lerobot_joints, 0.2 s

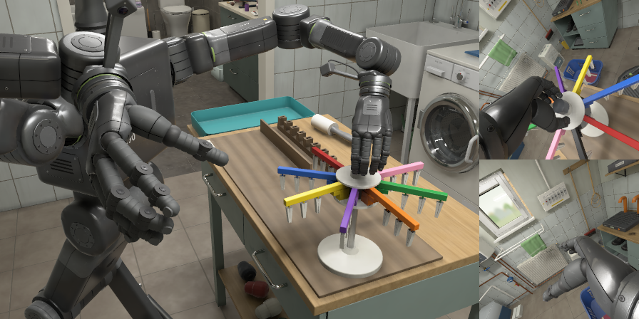R joints 5 124 17 137 -125 80 -11, 421 -377 507, 91 4 -42, 8 -99 8, 96, tips 15 -12 123, 21 106 124, 4 106 125, -13 107 122, -28 104 102. L joints 104 48 -103 89 126 -61 -50, 486 177 261, -1 1 -100, -15 99 1, 45, tips 15 -17 125, 21 -76 125, 4 -76 125, -13 -76 121, -27 -78 110. Torso joints 378. Base. Camera 617 -690 724, -38 80 -47, 91 41 -3
{"right_j1.pos": 5.2, "right_j2.pos": 124.4, "right_j3.pos": 17.2, "right_j4.pos": 136.6, "right_j5.pos": -125.2, "right_j6.pos": 80.2, "right_j7.pos": -10.9, "right_grip.pos": 100, "right_thumb_x.pos": 14.9, "right_thumb_y.pos": -12.0, "right_thumb_z.pos": 123.1, "right_index_x.pos": 21.1, "right_index_y.pos": 105.6, "right_index_z.pos": 124.2, "right_middle_x.pos": 3.9, "right_middle_y.pos": 106.3, "right_middle_z.pos": 125.3, "right_ring_x.pos": -12.6, "right_ring_y.pos": 106.7, "right_ring_z.pos": 121.6, "right_little_x.pos": -28.2, "right_little_y.pos": 104.4, "right_little_z.pos": 102.2, "left_j1.pos": 103.6, "left_j2.pos": 48.3, "left_j3.pos": -103.4, "left_j4.pos": 88.6, "left_j5.pos": 126.1, "left_j6.pos": -61.4, "left_j7.pos": -49.8, "left_grip.pos": 46, "left_thumb_x.pos": 15.1, "left_thumb_y.pos": -16.7, "left_thumb_z.pos": 124.8, "left_index_x.pos": 21.1, "left_index_y.pos": -76.4, "left_index_z.pos": 125.3, "left_middle_x.pos": 4.1, "left_middle_y.pos": -76.1, "left_middle_z.pos": 125.4, "left_ring_x.pos": -13.0, "left_ring_y.pos": -76.2, "left_ring_z.pos": 121.2, "left_little_x.pos": -27.3, "left_little_y.pos": -78.0, "left_little_z.pos": 109.6, "t1.pos": 378.1, "forward.pos": 0.0, "left.pos": 0.0, "turn_left.pos": 0.0}

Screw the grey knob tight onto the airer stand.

{"right_j1.pos": 5.2, "right_j2.pos": 124.4, "right_j3.pos": 17.3, "right_j4.pos": 136.6, "right_j5.pos": -125.1, "right_j6.pos": 80.2, "right_j7.pos": -11.0, "right_grip.pos": 100, "right_thumb_x.pos": 14.9, "right_thumb_y.pos": -12.0, "right_thumb_z.pos": 123.1, "right_index_x.pos": 21.1, "right_index_y.pos": 105.6, "right_index_z.pos": 124.2, "right_middle_x.pos": 3.9, "right_middle_y.pos": 106.3, "right_middle_z.pos": 125.3, "right_ring_x.pos": -12.6, "right_ring_y.pos": 106.7, "right_ring_z.pos": 121.6, "right_little_x.pos": -28.2, "right_little_y.pos": 104.3, "right_little_z.pos": 102.2, "left_j1.pos": 112.2, "left_j2.pos": 51.7, "left_j3.pos": -113.3, "left_j4.pos": 100.2, "left_j5.pos": 112.7, "left_j6.pos": -46.4, "left_j7.pos": -17.5, "left_grip.pos": 46, "left_thumb_x.pos": 14.9, "left_thumb_y.pos": -16.7, "left_thumb_z.pos": 124.8, "left_index_x.pos": 21.0, "left_index_y.pos": -76.5, "left_index_z.pos": 125.2, "left_middle_x.pos": 4.1, "left_middle_y.pos": -76.2, "left_middle_z.pos": 125.3, "left_ring_x.pos": -12.9, "left_ring_y.pos": -75.9, "left_ring_z.pos": 121.2, "left_little_x.pos": -27.3, "left_little_y.pos": -78.3, "left_little_z.pos": 109.6, "t1.pos": 377.5, "forward.pos": 0.0, "left.pos": 0.0, "turn_left.pos": 0.0}
